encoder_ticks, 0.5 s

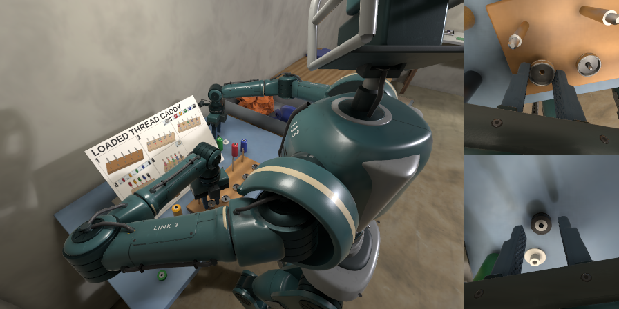R joints 74 31 -84 64 80 -81 15, 577 -221 30, 1 2 -100, 31 -95 -2, 39. L joints 76 42 -94 129 73 -87 61, 317 123 62, 0 1 -100, -45 -89 -1, 29. Torso joints 400. Base. Camera 13 424 656, 44 -60 -67, -81 -59 0
2895,2402,1088,2780,2956,1127,2218,39,2913,2522,980,3514,2884,1061,2744,29,400,0,0,2048

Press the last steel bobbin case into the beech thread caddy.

2889,2399,1088,2774,2953,1134,2216,39,2880,2540,954,3534,2833,1078,2753,17,400,0,0,2048
